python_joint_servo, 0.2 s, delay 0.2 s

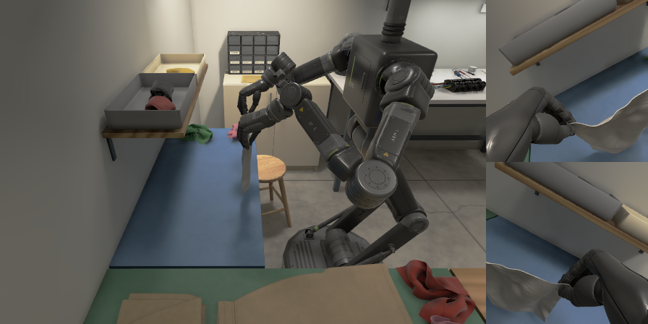R joints 56 22 -56 120 26 -98 71, 457 -17 1063, 15 21 -97, 99 -1 15, 0, tips 15 41 125, 22 52 126, 4 51 126, -13 47 122, -28 49 109. L joints 44 50 -38 127 42 -81 58, 458 183 1063, 14 -22 -96, -99 0 -15, 0, tips 13 -40 126, 21 -51 126, 4 -50 126, -13 -47 121, -28 -49 109. Torso joints 368. Base. Camera 480 1033 1538, -1 -84 -55, -100 1 0
right.servo_j([0.976, 0.388, -0.971, 2.103, 0.446, -1.706, 1.243])
right.gripper.move(0.000)
right.move_thumb(0.015, 0.041, 0.125)
right.move_index(0.022, 0.052, 0.126)
right.move_middle(0.004, 0.051, 0.126)
right.move_ring(-0.013, 0.047, 0.122)
right.move_little(-0.028, 0.049, 0.109)
left.servo_j([0.775, 0.877, -0.662, 2.221, 0.738, -1.421, 1.015])
left.gripper.move(0.000)
left.move_thumb(0.013, -0.040, 0.126)
left.move_index(0.021, -0.051, 0.126)
left.move_middle(0.004, -0.050, 0.126)
left.move_ring(-0.013, -0.047, 0.121)
left.move_little(-0.028, -0.049, 0.109)
torso.move(0.368)
base.move(0.000, 0.000, 0.000)

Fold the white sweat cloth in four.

right.servo_j([0.974, 0.388, -0.971, 2.103, 0.445, -1.705, 1.245])
right.move_thumb(0.016, 0.059, 0.119)
right.move_index(0.020, 0.042, 0.122)
right.move_middle(0.004, 0.046, 0.123)
right.move_little(-0.028, 0.050, 0.109)
left.servo_j([0.776, 0.875, -0.663, 2.220, 0.738, -1.423, 1.015])
left.move_thumb(0.016, -0.059, 0.119)
left.move_index(0.020, -0.040, 0.121)
left.move_middle(0.005, -0.045, 0.124)
